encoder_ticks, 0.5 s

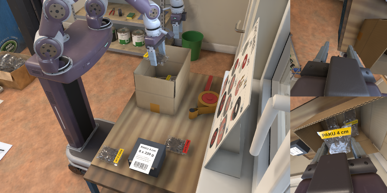R joints -35 28 12 96 -8 38 -131, 431 48 260, 13 -1 -99, 15 99 1, 75. L joints 22 16 37 86 2 38 -24, 445 340 232, 7 0 -100, 0 -100 0, 60. Torso joints 750. Base. Camera 743 -815 896, -30 66 -69, 93 36 -6
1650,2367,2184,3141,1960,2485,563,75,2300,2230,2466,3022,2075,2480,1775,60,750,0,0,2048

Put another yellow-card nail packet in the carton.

1575,2511,2137,2966,2005,2598,520,67,2299,2227,2467,3024,2075,2479,1777,60,750,0,0,2048
